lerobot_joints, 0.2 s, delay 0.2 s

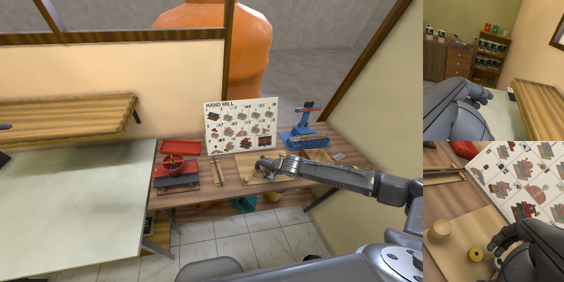R joints 46 72 -80 108 38 -32 45, 464 -311 58, 0 1 -100, 97 26 0, 39, tips 13 13 104, 20 65 105, 5 65 105, -8 34 56, -18 33 51. L joints 13 142 -4 142 -111 78 5, 398 420 482, 79 25 -56, 30 -95 0, 81, tips 13 10 103, 18 -89 104, 3 -89 105, -11 -90 102, -24 -88 86. Torso joints 776. Base. Head -9 46. Camera 132 -12 667, 69 -10 -72, -15 -99 0
{"right_j1.pos": 45.7, "right_j2.pos": 72.2, "right_j3.pos": -80.3, "right_j4.pos": 107.7, "right_j5.pos": 37.9, "right_j6.pos": -32.4, "right_j7.pos": 44.8, "right_grip.pos": 49, "right_thumb_x.pos": 12.6, "right_thumb_y.pos": 13.3, "right_thumb_z.pos": 104.1, "right_index_x.pos": 20.0, "right_index_y.pos": 65.4, "right_index_z.pos": 105.2, "right_middle_x.pos": 5.4, "right_middle_y.pos": 65.3, "right_middle_z.pos": 104.7, "right_ring_x.pos": -8.4, "right_ring_y.pos": 33.8, "right_ring_z.pos": 55.7, "right_little_x.pos": -18.1, "right_little_y.pos": 32.8, "right_little_z.pos": 50.6, "left_j1.pos": 13.1, "left_j2.pos": 142.1, "left_j3.pos": -4.1, "left_j4.pos": 142.1, "left_j5.pos": -111.1, "left_j6.pos": 78.0, "left_j7.pos": 5.3, "left_grip.pos": 100, "left_thumb_x.pos": 12.6, "left_thumb_y.pos": 10.3, "left_thumb_z.pos": 103.3, "left_index_x.pos": 17.8, "left_index_y.pos": -89.0, "left_index_z.pos": 104.3, "left_middle_x.pos": 3.3, "left_middle_y.pos": -89.5, "left_middle_z.pos": 105.3, "left_ring_x.pos": -10.6, "left_ring_y.pos": -90.1, "left_ring_z.pos": 102.1, "left_little_x.pos": -23.6, "left_little_y.pos": -87.9, "left_little_z.pos": 85.7, "t1.pos": 775.7, "forward.pos": 0.0, "left.pos": 0.0, "turn_left.pos": 0.0, "pan.pos": -8.6, "tilt.pos": 45.8}

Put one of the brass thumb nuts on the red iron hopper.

{"right_j1.pos": 47.8, "right_j2.pos": 68.5, "right_j3.pos": -82.8, "right_j4.pos": 104.7, "right_j5.pos": 36.5, "right_j6.pos": -32.7, "right_j7.pos": 46.5, "right_grip.pos": 49, "right_thumb_x.pos": 12.7, "right_thumb_y.pos": 13.0, "right_thumb_z.pos": 104.1, "right_index_x.pos": 20.0, "right_index_y.pos": 65.6, "right_index_z.pos": 105.2, "right_middle_x.pos": 5.3, "right_middle_y.pos": 65.5, "right_middle_z.pos": 104.7, "right_ring_x.pos": -7.7, "right_ring_y.pos": 33.8, "right_ring_z.pos": 55.3, "right_little_x.pos": -17.9, "right_little_y.pos": 33.1, "right_little_z.pos": 49.8, "left_j1.pos": 12.9, "left_j2.pos": 142.1, "left_j3.pos": -4.1, "left_j4.pos": 142.1, "left_j5.pos": -111.2, "left_j6.pos": 78.0, "left_j7.pos": 5.4, "left_grip.pos": 100, "left_thumb_x.pos": 12.6, "left_thumb_y.pos": 10.3, "left_thumb_z.pos": 103.3, "left_index_x.pos": 17.8, "left_index_y.pos": -89.0, "left_index_z.pos": 104.3, "left_middle_x.pos": 3.3, "left_middle_y.pos": -89.5, "left_middle_z.pos": 105.3, "left_ring_x.pos": -10.6, "left_ring_y.pos": -90.1, "left_ring_z.pos": 102.1, "left_little_x.pos": -23.6, "left_little_y.pos": -87.9, "left_little_z.pos": 85.7, "t1.pos": 776.1, "forward.pos": 0.0, "left.pos": 0.0, "turn_left.pos": 0.0, "pan.pos": -8.6, "tilt.pos": 45.8}
